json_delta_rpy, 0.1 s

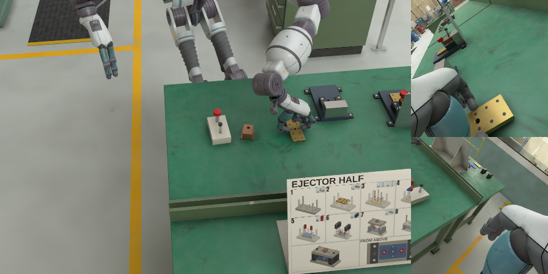R 541 -605 264, 0 0 -100, 100 0 0, 119, tips 21 -14 152, 30 130 154, 6 130 155. L 904 -17 8, 0 0 -100, -25 -97 0, 24, tips 24 -26 135, 25 -88 135, 9 -54 82. Base. Camera 1981 -801 1326, -65 25 -72, 39 92 -2

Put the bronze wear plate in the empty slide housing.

{"left": {"position": {"x": 0.1, "y": 0.1, "z": 5.7}, "grip": 0.08, "middle": {"middle_x": 0.0, "middle_y": -1.2, "middle_z": -1.0}}}
